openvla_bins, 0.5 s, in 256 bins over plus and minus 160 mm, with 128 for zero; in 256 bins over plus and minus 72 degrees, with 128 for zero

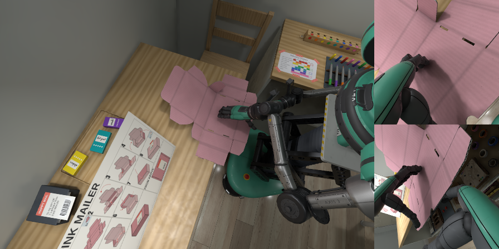R 351 -30 822, -55 69 -48, -73 -11 67, 96, tips 15 -12 123, 23 107 124, 6 106 125, -10 40 66, -22 39 60. L 240 -15 827, 8 53 84, 80 47 -37, 96, tips 15 36 106, 21 -130 108, 4 -131 107, -13 -131 105, -31 -124 85. Base. Camera 1570, 2 -37 -93

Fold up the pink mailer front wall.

103 108 100 142 127 122 255 128 128 128 128 127 128 128 128 128 128 128 128 128 128 128 128 128 128 128 128 128 255 128 128 128 128 128 127 127 129 129 128 128 128 128 128 128 128 128 128
